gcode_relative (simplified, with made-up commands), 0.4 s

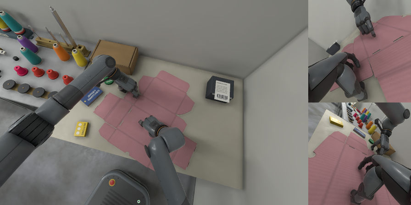R 532 40 15, 1 -1 -100, 34 94 0, 43, tips 17 5 120, 27 86 121, 6 44 75, -13 40 67. L 652 236 2, 2 -10 -99, -17 98 -10, 28, tips 17 -16 108, 27 -77 109, 6 -44 75, -13 -41 67. Base. Camera 410 -21 695, 35 16 -92, 51 -86 5

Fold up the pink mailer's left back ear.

T1 G91 G1 X0.0 Y0.0 Z0.0 A0.0 B0.0 C0.0 S43.7
T1 M100 (thumb) -1.0 1.4 0.9
T1 M100 (index) 0.0 1.6 1.2
T2 G91 G1 X0.4 Y-10.6 Z2.8 A0.0 B0.0 C0.0 S27.3
M100 (base) 0.1 0.0 0.1
